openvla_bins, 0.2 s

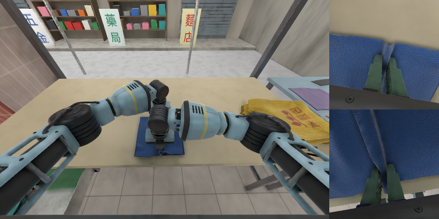R -19 177 520, 0 71 71, 100 -1 1, 10. L -25 55 643, 1 68 73, 100 -2 0, 8. Base. Head 0 45. Camera 1318, 0 -71 -71

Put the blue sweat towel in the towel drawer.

128 115 115 128 129 127 13 128 115 115 127 128 129 10 128 128 128 128 128
